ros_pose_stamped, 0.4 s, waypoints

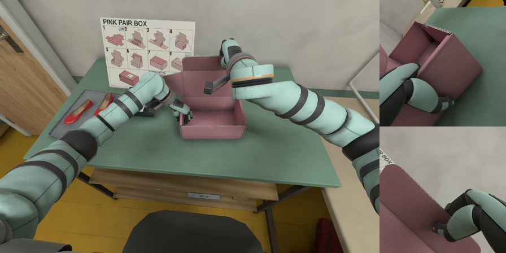R 555 -45 1133, 65 10 -76, 75 11 65, 0, tips 12 32 103, 18 42 105, 5 42 105. L 518 80 872, 0 1 -100, 0 100 1, 5, tips 13 -31 104, 18 -48 104, 4 -48 104. Base. Head 6 50. Camera 107 6 1410, 58 6 -81, 10 -100 -1
right_pose: {position: {x: 0.5550, y: -0.0446, z: 1.1329}, orientation: {x: 0.611, y: 0.710, z: 0.267, w: 0.226}}
right_gripper: {position: 0.0000}
right_thumb: {thumb_x: 0.0121, thumb_y: 0.0322, thumb_z: 0.1032}
right_index: {index_x: 0.0178, index_y: 0.0419, index_z: 0.1054}
right_middle: {middle_x: 0.0047, middle_y: 0.0419, middle_z: 0.1048}
left_pose: {position: {x: 0.5181, y: 0.0800, z: 0.8716}, orientation: {x: -0.002, y: 1.000, z: 0.005, w: 0.001}}
left_gripper: {position: 0.0048}
left_thumb: {thumb_x: 0.0135, thumb_y: -0.0307, thumb_z: 0.1043}
left_index: {index_x: 0.0183, index_y: -0.0479, index_z: 0.1037}
left_middle: {middle_x: 0.0037, middle_y: -0.0483, middle_z: 0.1037}
base: {forward: 0.0000, left: 0.0000, turn_left: 0.000}
head: {pan: 0.099, tilt: 0.866}

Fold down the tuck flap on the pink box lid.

right_pose: {position: {x: 0.5496, y: -0.0402, z: 1.0979}, orientation: {x: 0.564, y: 0.658, z: 0.382, w: 0.322}}
right_thumb: {thumb_x: 0.0155, thumb_y: 0.0513, thumb_z: 0.0950}
right_index: {index_x: 0.0158, index_y: 0.0255, index_z: 0.0974}
right_middle: {middle_x: 0.0044, middle_y: 0.0358, middle_z: 0.1017}
left_pose: {position: {x: 0.5188, y: 0.0805, z: 0.8714}, orientation: {x: -0.005, y: 1.000, z: -0.001, w: -0.001}}
left_gripper: {position: 0.0000}
left_thumb: {thumb_x: 0.0155, thumb_y: -0.0486, thumb_z: 0.0971}
left_index: {index_x: 0.0175, index_y: -0.0394, index_z: 0.1001}
left_middle: {middle_x: 0.0039, middle_y: -0.0474, middle_z: 0.1026}
base: {forward: -0.0007, left: -0.0007, turn_left: 0.000}
head: {pan: 0.095, tilt: 0.866}
